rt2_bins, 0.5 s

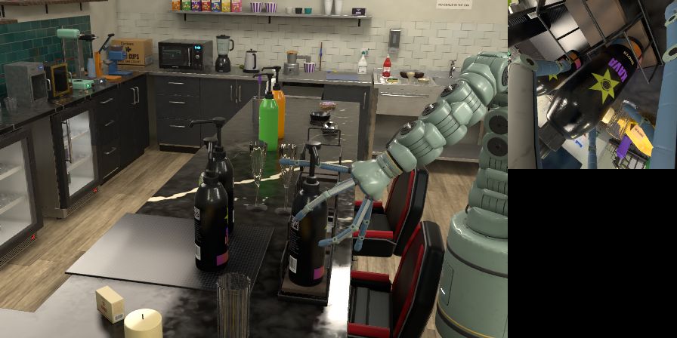R 508 331 1278, 74 5 -67, -7 100 0, 120, tips 0 -67 191, 138 -45 165, 39 53 191, -39 53 192, -138 -45 166. Camera 433 1421 1777, 18 -93 -33, -98 -20 2

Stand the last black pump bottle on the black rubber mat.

0 131 128 128 128 128 128 138 128 139 128 128 128 128 119 115 128 138 114 128 128 128 128
